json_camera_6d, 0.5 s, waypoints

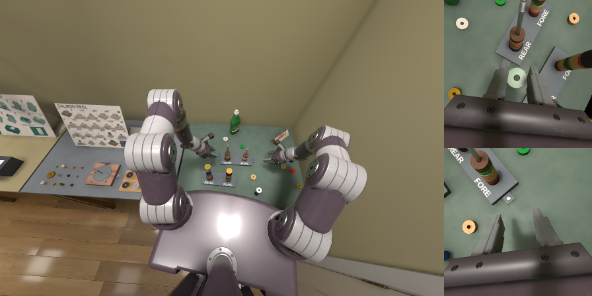R 284 58 927, -48 15 87, 56 -71 43, 49. L -48 30 874, 53 29 80, 28 83 -48, 33. Base. Camera 915, 0 -52 -86
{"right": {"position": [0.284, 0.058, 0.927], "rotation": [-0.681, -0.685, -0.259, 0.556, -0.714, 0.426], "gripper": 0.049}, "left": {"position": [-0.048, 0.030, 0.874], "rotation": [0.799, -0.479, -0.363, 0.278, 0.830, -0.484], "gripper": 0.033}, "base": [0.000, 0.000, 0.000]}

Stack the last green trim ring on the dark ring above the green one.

{"right": {"position": [0.369, 0.082, 0.935], "rotation": [-0.465, -0.873, -0.147, 0.824, -0.488, 0.287], "gripper": 0.049}, "left": {"position": [0.050, 0.004, 0.820], "rotation": [0.766, -0.571, -0.295, 0.406, 0.786, -0.467], "gripper": 0.027}, "base": [0.000, 0.000, 0.000]}
